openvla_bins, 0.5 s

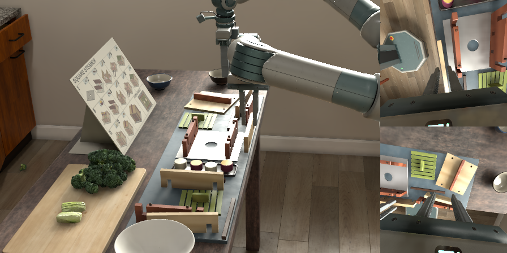R 129 -198 2243, 5 90 44, 20 -44 87, 50. L 193 -18 2061, 5 90 43, -98 -4 21, 25. Base. Camera 976, -5 -90 -44

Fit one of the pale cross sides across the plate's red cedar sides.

128 128 128 128 128 128 99 130 155 141 129 127 128 51 128 128 128
